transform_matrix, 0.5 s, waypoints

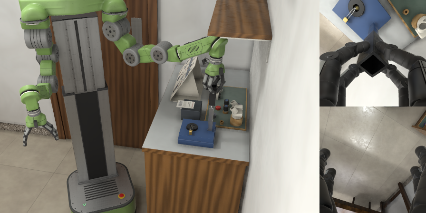R 372 -268 123, 0 0 -100, 0 100 0, 126, tips 18 -74 147, 18 74 147, -18 74 147, -18 -74 147. L 487 587 309, 0 -1 -100, -27 96 -1, 7, tips 19 11 144, 18 -12 144, -18 -11 144, -18 12 144. Base. Camera 1807 -93 1155, -80 24 -54, 30 95 -1
right matrix: -1.000 0.000 -0.001 0.372 0.000 1.000 0.000 -0.268 0.001 0.000 -1.000 0.123; gripper: 0.126; thumb: 0.018 -0.074 0.147; index: 0.018 0.074 0.147; middle: -0.018 0.074 0.147; ring: -0.018 -0.074 0.147
left matrix: -0.963 -0.268 0.003 0.487 -0.268 0.963 -0.005 0.587 -0.002 -0.006 -1.000 0.309; gripper: 0.007; thumb: 0.019 0.011 0.144; index: 0.018 -0.012 0.144; middle: -0.018 -0.011 0.144; ring: -0.018 0.012 0.144
base: 0.000 0.000 0.000

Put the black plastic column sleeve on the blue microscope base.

right matrix: -1.000 0.000 -0.001 0.373 0.000 1.000 0.001 -0.268 0.001 0.001 -1.000 0.123
left matrix: -0.964 -0.268 0.007 0.487 -0.268 0.963 -0.036 0.589 0.003 -0.037 -0.999 0.295; gripper: 0.000; thumb: 0.017 -0.011 0.132; index: 0.019 0.024 0.120; middle: -0.017 0.023 0.121; ring: -0.017 -0.023 0.120
base: 0.000 -0.001 0.000
